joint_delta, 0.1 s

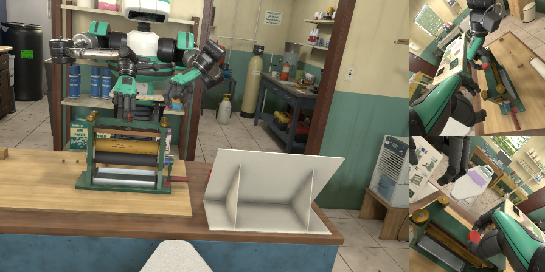R joints 84 21 -81 84 51 -77 60, 575 -5 283, 1 -1 -100, 100 8 1, 23, tips 23 27 124, 24 67 125, 6 65 124, -10 40 59, -21 39 53. L joints 71 21 -30 57 73 -97 -53, 593 163 343, 0 0 -100, -26 97 0, 42, tips 15 -19 124, 24 -75 125, 6 -75 125, -10 -40 67, -22 -39 59. Torso joints 427. Base. Camera 1789 89 630, -94 14 -31, 11 99 12

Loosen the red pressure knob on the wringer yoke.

R487543521486631630193485t493532488i497483495m500488495r500501499l500500499 L501500500497500500498501t500500500i500500500m500500500r499500500l501500500 B500500500
